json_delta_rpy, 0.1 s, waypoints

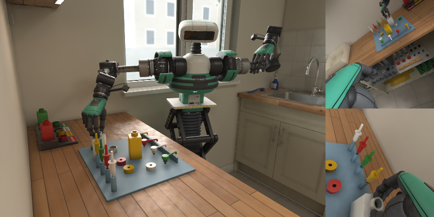R 440 -565 120, 0 0 -100, 87 -49 0, 21, tips 15 28 125, 24 64 126, 6 64 126, -10 40 66, -22 39 60. L 298 236 337, 0 0 -100, -46 89 0, 96, tips 15 12 123, 21 -106 124, 4 -106 125, -13 -107 122, -28 -104 102. Base. Camera 1295 -510 438, -94 23 -26, 24 97 0

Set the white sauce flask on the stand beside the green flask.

{"right": {"position": {"x": -7.5, "y": -4.8, "z": 23.3}, "rotation": {"roll": -0.1, "pitch": 0.2, "yaw": -0.3}, "grip": 0.04, "thumb": {"thumb_x": 2.5, "thumb_y": 21.3, "thumb_z": -8.2}, "index": {"index_x": -1.3, "index_y": -11.1, "index_z": -4.2}, "middle": {"middle_x": 0.0, "middle_y": -10.9, "middle_z": -5.2}, "ring": {"ring_x": 0.0, "ring_y": 0.0, "ring_z": -3.0}, "little": {"little_x": 1.0, "little_y": 1.0, "little_z": -2.0}}, "left": {"position": {"x": 0.2, "y": -0.1, "z": 0.2}, "rotation": {"roll": 0.1, "pitch": -0.2, "yaw": 0.5}}, "base": {"forward": 0.1, "left": 0.3, "turn_left": 0.0}}
